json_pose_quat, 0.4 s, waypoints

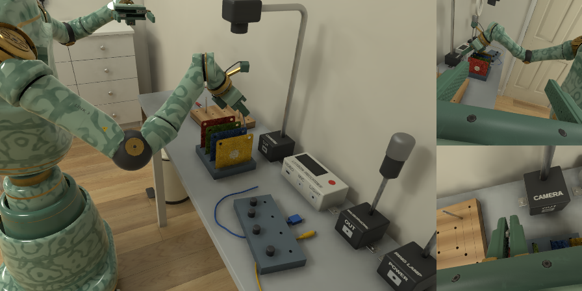R 664 -222 133, 66 7 -75, 8 -100 -3, 5. L 429 206 329, 7 -100 -7, -100 -7 7, 110. Base. Camera 258 -960 558, 33 76 -55, 92 -38 4
{"right": {"position": [0.664, -0.222, 0.133], "rotation": [0.026, -0.934, -0.030, -0.355], "gripper": 0.005}, "left": {"position": [0.429, 0.206, 0.329], "rotation": [0.481, 0.551, -0.481, 0.483], "gripper": 0.110}, "base": [0.000, 0.000, 0.000]}

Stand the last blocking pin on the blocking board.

{"right": {"position": [0.645, -0.128, 0.113], "rotation": [0.032, -0.955, -0.096, -0.278], "gripper": 0.000}, "left": {"position": [0.429, 0.206, 0.328]}}
